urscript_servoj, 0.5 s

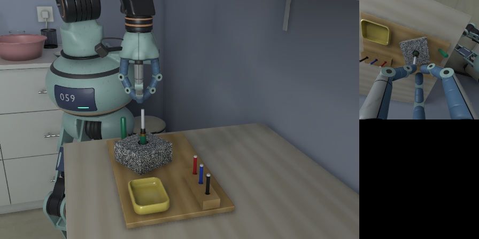R joints -41 27 102 -7 47 -150, 363 325 178, -1 0 -100, -97 -26 1, 8, tips 0 -14 144, 9 6 144, -10 6 143. Torso joints 280. Base. Camera 1126 563 446, -91 -17 -38, -19 98 2
servoj([-0.7163, 0.4638, 1.7727, -0.1157, 0.8180, -2.6124])
rq_move(240)
set_thumb([0.000, -0.014, 0.144])
set_index([0.009, 0.006, 0.144])
set_middle([-0.010, 0.006, 0.143])
set_torso([0.280])
set_base([0.000, 0.000, 0.0000])

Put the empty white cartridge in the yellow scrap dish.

servoj([-0.7191, 0.4882, 1.7349, -0.1172, 0.8241, -2.6155])
rq_move(218)
set_thumb([0.000, -0.018, 0.146])
set_index([0.016, 0.009, 0.147])
set_middle([-0.016, 0.009, 0.146])
set_base([0.000, 0.000, -0.0002])
